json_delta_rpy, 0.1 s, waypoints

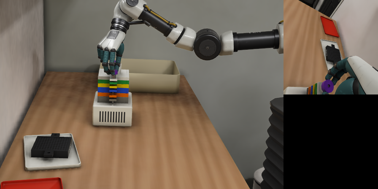R 669 -319 206, 0 -1 -100, 61 79 0, 23, tips 16 28 124, 24 67 125, 5 64 125, -10 40 62, -21 39 56. Base. Camera 948 1258 623, -23 -93 -30, -97 22 5

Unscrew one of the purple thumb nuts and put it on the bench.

{"arm": {"position": {"x": 0.0, "y": 0.4, "z": -0.2}, "rotation": {"roll": 0.1, "pitch": 0.0, "yaw": 2.9}, "grip": 0.32, "thumb": {"thumb_x": -0.2, "thumb_y": -4.5, "thumb_z": -0.1}, "index": {"index_x": -0.1, "index_y": 3.0, "index_z": -0.1}, "middle": {"middle_x": 0.0, "middle_y": 3.1, "middle_z": -0.1}, "ring": {"ring_x": -0.1, "ring_y": 0.1, "ring_z": 0.2}, "little": {"little_x": 1.2, "little_y": -0.1, "little_z": -0.6}}, "base": {"forward": -0.8, "left": -0.4, "turn_left": 0.0}}
